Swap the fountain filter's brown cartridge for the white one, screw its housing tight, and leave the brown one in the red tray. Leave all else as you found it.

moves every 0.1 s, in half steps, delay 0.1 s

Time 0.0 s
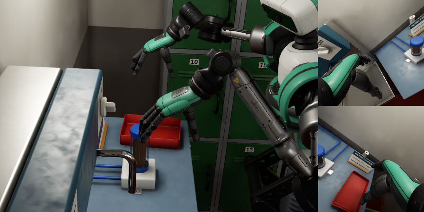C528 R505658606500600500400500505096t515488623i521606624m504606625r487607622l472604602e557644678 L516645490500600500600500495096t515512623i521394624m504394625r487393622l472396602e595652454

hold
R502492501e503486503 L502492501
R502476501e509462505 L502476501e502482501
R502458501499500502500e515438505 L504458499499500502500e504462501
R504446499e516430503 L504448499e509446499
R504450499e515438501 L502450501e509444499
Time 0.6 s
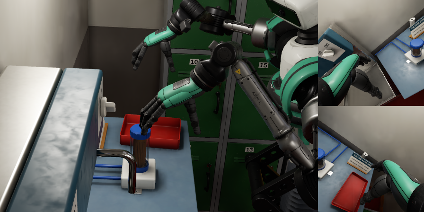C528 R505650606499600500400499505096t515488623i521606624m504606625r487607622l472604602e560632679 L517637489499600500600501495096t515512623i521394624m504394625r487393622l472396602e596644454

R500456500e513442500 L500454500e507446498
R498466499e511450499 L497464501e506456500
R497472501e511456499 L496472501e506462502
R497476501500500500500e513456500 L496476501e505470504
R497492501e508472501 L498490499
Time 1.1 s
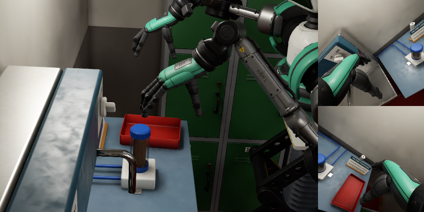C528 R505640606499600500400499505096t515488623i521606624m504606625r487607622l472604602e563619679 L516627489499600500600501495096t515512623i521394624m504394625r487393622l472396602e598632454

R500502500 L500502500501500498500
R500504500501500498500 L500504500
hold
hold
B501501502
